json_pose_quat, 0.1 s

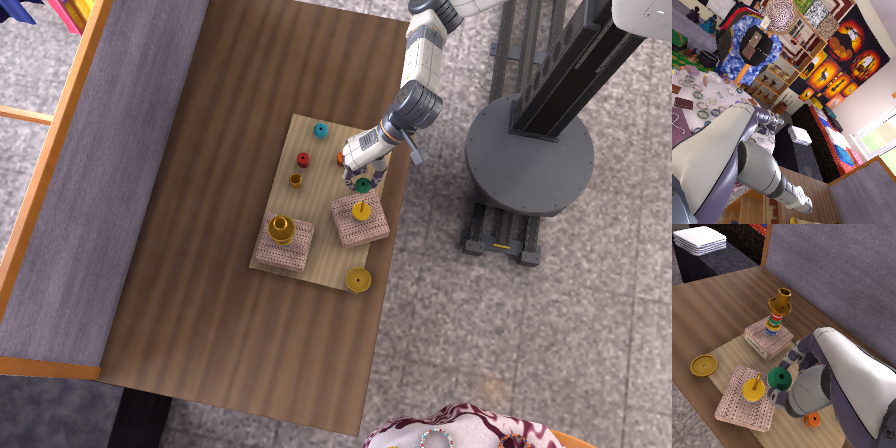R 521 -551 196, 30 10 -95, 37 -93 1, 15, tips 17 26 124, 16 67 125, 6 45 63, -10 42 56, -22 42 51. L 586 18 552, 25 -95 -20, -97 -26 -2, 96, tips 15 12 123, 21 -106 124, 4 -106 125, -13 -107 122, -28 -104 102. Camera 947 -542 1409, -26 -4 -96, -20 98 2
{"right": {"position": [0.521, -0.551, 0.196], "rotation": [0.023, -0.969, -0.188, -0.159], "gripper": 0.015, "thumb": [0.017, 0.026, 0.124], "index": [0.016, 0.067, 0.125], "middle": [0.006, 0.045, 0.063], "ring": [-0.010, 0.042, 0.056], "little": [-0.022, 0.042, 0.051]}, "left": {"position": [0.586, 0.018, 0.552], "rotation": [0.381, 0.611, -0.477, 0.504], "gripper": 0.096, "thumb": [0.015, 0.012, 0.123], "index": [0.021, -0.106, 0.124], "middle": [0.004, -0.106, 0.125], "ring": [-0.013, -0.107, 0.122], "little": [-0.028, -0.104, 0.102]}}

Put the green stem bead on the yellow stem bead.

{"right": {"position": [0.533, -0.547, 0.195], "gripper": 0.000, "thumb": [0.019, 0.048, 0.118], "index": [0.019, 0.047, 0.118], "ring": [-0.011, 0.042, 0.056], "little": [-0.021, 0.042, 0.051]}}
